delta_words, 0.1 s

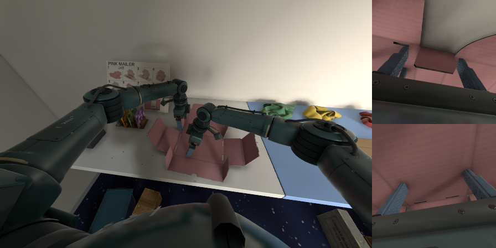R 24 478 383, -26 97 6, -22 0 -97, 108. L -19 453 515, 6 100 -2, 23 0 97, 92. Base. Head 13 42. Camera 495, 0 67 74, 100 0 0

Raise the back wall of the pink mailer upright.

R right 1 down 7 tipaway 0 L left 2 up 3 near 8 tipaway 0 B500500500
